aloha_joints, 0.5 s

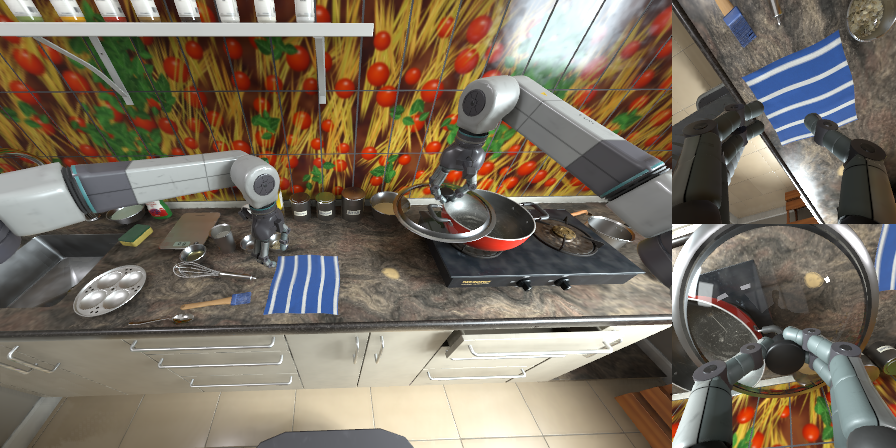R joints 94 47 -71 74 -98 105 124, 617 -311 314, 6 -2 -100, 17 98 -1, 13, tips 0 -18 144, 12 7 145, -12 16 147. L joints 107 39 -109 90 -80 79 20, 540 150 186, 0 0 -100, 88 -48 0, 42, tips 0 30 145, 12 -29 147, -12 -29 147. Torso joints 292. Camera 129 -4 658, 75 -2 -67, -3 -100 0
[1.869, 0.675, -1.907, 1.564, -1.399, 1.375, 0.343, 0.33, 0.000, 0.030, 0.145, 0.012, -0.029, 0.147, -0.012, -0.029, 0.147, 1.636, 0.829, -1.236, 1.285, -1.718, 1.828, 2.173, 0.10, 0.000, -0.018, 0.144, 0.012, 0.007, 0.145, -0.012, 0.016, 0.147, 0.292]

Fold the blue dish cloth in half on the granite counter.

[1.764, 0.653, -1.946, 1.449, -1.446, 1.276, 0.554, 0.33, 0.000, 0.030, 0.145, 0.012, -0.029, 0.147, -0.012, -0.029, 0.147, 1.659, 0.858, -1.242, 0.989, -1.784, 1.788, 1.846, 0.00, 0.000, -0.008, 0.140, 0.012, 0.005, 0.144, -0.012, -0.002, 0.140, 0.293]
